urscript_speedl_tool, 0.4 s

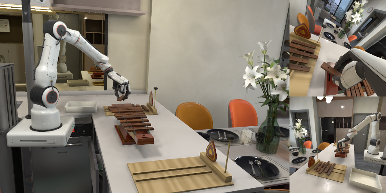R -147 423 1662, 2 100 1, 99 -2 -15, 19, tips 21 47 176, 34 87 178, 10 87 178, -15 61 79, -31 60 72. Base. Camera 589, 1 24 97, 100 -5 0

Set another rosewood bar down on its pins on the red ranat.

speedl(in_tool([-0.215, 0.107, -0.008, 0.01, -0.02, 0.51]), a=5)
rq_move(246)
set_thumb([0.000, 0.000, 0.000])
set_index([0.000, 0.000, 0.000])
set_middle([0.000, 0.000, 0.000])
set_ring([0.000, 0.000, 0.000])
set_little([0.000, 0.000, 0.000])
set_base([0.000, 0.000, 0.000])
